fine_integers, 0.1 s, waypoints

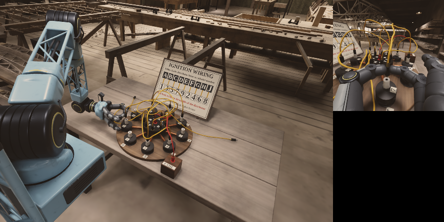R 571 123 985, 20 -98 0, -98 -20 0, 5, tips 0 -17 158, 30 96 176, 0 12 161, -30 97 176. Base. Camera -121 -454 1621, 75 35 -56, 46 -88 6
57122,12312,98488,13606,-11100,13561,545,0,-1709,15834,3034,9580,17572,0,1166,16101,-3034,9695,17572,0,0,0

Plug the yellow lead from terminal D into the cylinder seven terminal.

57385,12089,97503,13545,-11079,13498,0,0,77,14627,3034,9625,17543,0,-1543,14179,-3034,9658,17590,-80,-2,0
